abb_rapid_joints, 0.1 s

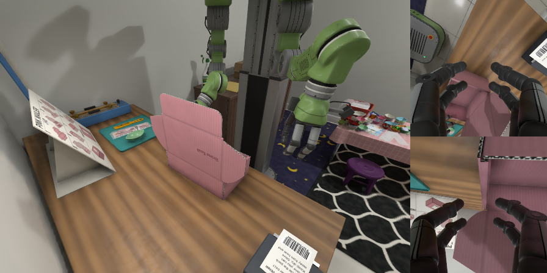R joints -41 -20 63 60 -13 -81 -28, 580 46 896, 75 -6 -66, -4 99 -14, 48, tips 18 -30 147, 18 34 146, -18 33 147, -18 -29 147. L joints 35 2 85 27 70 -150 -118, 505 442 989, 7 -10 -99, 85 52 1, 37, tips 18 26 146, 18 -26 146, -18 -27 147, -18 26 146. Torso joints 702. Base. Camera 963 565 1287, -59 -60 -54, -71 71 -1
T_ROB_R: MoveAbsJ [-41.4,-19.9,63.5,59.5,-13.0,-81.0,-28.5], vmax, fine, tool0;
T_ROB_R: g_MoveTo 48.2;
T_ROB_R: Set_thumb [17.9,-30.2,146.7];
T_ROB_R: Set_index [18.4,34.0,146.3];
T_ROB_R: Set_middle [-18.4,32.6,146.6];
T_ROB_R: Set_ring [-18.4,-29.1,146.7];
T_ROB_L: MoveAbsJ [34.9,2.3,85.5,27.2,70.2,-150.5,-117.9], vmax, fine, tool0;
T_ROB_L: g_MoveTo 36.7;
T_ROB_L: Set_thumb [18.3,26.2,146.4];
T_ROB_L: Set_index [18.4,-26.5,146.1];
T_ROB_L: Set_middle [-18.4,-26.8,146.9];
T_ROB_L: Set_ring [-18.4,25.8,146.1];
Set_torso [702.3];
Set_base [0.0,0.0,0.0];

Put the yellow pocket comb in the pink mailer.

T_ROB_R: MoveAbsJ [-38.0,-16.3,67.5,54.7,0.4,-90.5,-30.9], vmax, fine, tool0;
T_ROB_R: g_MoveTo 44.9;
T_ROB_R: Set_thumb [17.9,-30.7,146.6];
T_ROB_R: Set_index [18.4,30.9,146.3];
T_ROB_R: Set_middle [-18.4,30.3,146.5];
T_ROB_R: Set_ring [-18.4,-29.2,146.5];
T_ROB_L: MoveAbsJ [34.8,2.3,85.3,27.2,70.1,-150.4,-118.0], vmax, fine, tool0;
T_ROB_L: g_MoveTo 37.2;
T_ROB_L: Set_thumb [18.3,26.5,146.5];
T_ROB_L: Set_index [18.4,-26.8,146.2];
T_ROB_L: Set_middle [-18.4,-26.7,147.0];
T_ROB_L: Set_ring [-18.4,26.2,146.2];
Set_base [-0.1,0.0,0.0];
